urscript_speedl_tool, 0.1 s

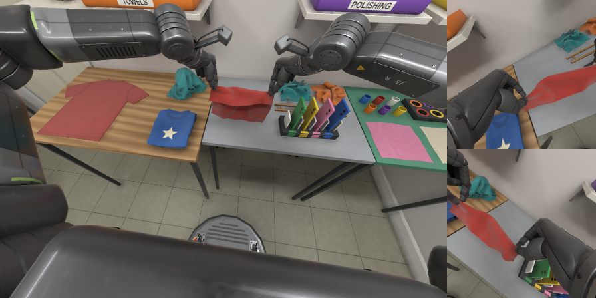R 160 323 431, -21 98 2, -7 -4 100, 0, tips 15 38 125, 17 51 125, 6 45 63, -10 43 56, -22 42 51. L -35 323 458, 21 98 -3, -13 0 -99, 0, tips 16 -39 123, 17 -54 124, 7 -45 63, -10 -43 56, -22 -42 51. Base. Head 8 54. Camera 555, -1 85 53, 100 1 0

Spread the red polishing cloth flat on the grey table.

speedl(in_tool([0.002, -0.005, -0.002, 0.00, 0.00, 0.00]), a=5) # right
rq_move(255) # right
set_thumb([0.000, 0.000, 0.000]) # right
set_index([0.000, 0.000, 0.000]) # right
set_middle([0.000, 0.000, 0.000]) # right
set_ring([0.000, 0.000, 0.000]) # right
set_little([0.000, 0.000, 0.000]) # right
speedl(in_tool([0.000, 0.005, -0.002, 0.00, 0.00, 0.00]), a=5) # left
rq_move(255) # left
set_thumb([0.000, 0.000, 0.000]) # left
set_index([0.000, 0.000, 0.000]) # left
set_middle([0.000, 0.000, 0.000]) # left
set_ring([0.000, 0.000, 0.000]) # left
set_little([0.000, 0.000, 0.000]) # left
set_base([-0.237, 0.008, -0.01])
set_head([0.00, 0.00])
